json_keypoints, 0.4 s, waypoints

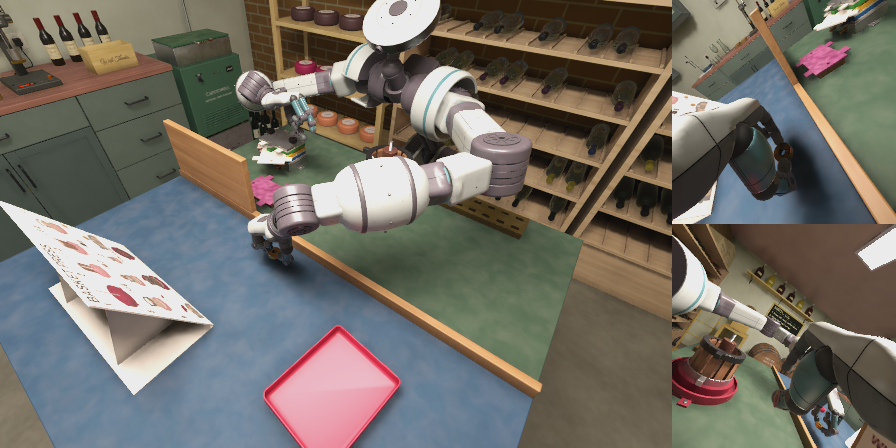R 559 24 192, -8 70 -71, -8 71 70, 23, tips 22 28 153, 22 88 155, 9 54 93. L 846 280 36, 1 0 -100, -28 96 0, 15, tips 25 -33 133, 26 -81 135, 9 -54 86. Base. Camera 1069 819 660, -46 -58 -67, -79 61 1
{"right": {"points": [568.3, -59.6, 277.3, 560.8, 9.3, 177.0, 557.4, 39.4, 207.1], "thumb": [21.5, 28.0, 152.9], "index": [22.5, 88.1, 154.6], "middle": [8.8, 54.2, 93.1]}, "left": {"points": [845.3, 279.7, 155.7, 841.6, 296.7, 35.7, 851.3, 263.6, 35.7], "thumb": [24.6, -32.8, 132.9], "index": [26.1, -81.5, 134.8], "middle": [8.6, -54.0, 86.2]}, "base": [0.0, 0.0, 0.000]}

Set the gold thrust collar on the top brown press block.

{"right": {"points": [568.5, -59.9, 277.6, 561.2, 8.9, 177.2, 557.7, 39.1, 207.2], "thumb": [21.4, 28.8, 152.8], "index": [22.5, 88.4, 154.5], "middle": [8.5, 54.4, 92.8]}, "left": {"points": [747.7, 267.8, 215.7, 746.7, 278.1, 95.7, 749.6, 257.8, 95.7], "thumb": [24.7, -36.7, 131.1], "index": [27.0, -75.5, 132.8], "middle": [8.6, -54.1, 79.8]}, "base": [-0.2, 0.2, 0.000]}
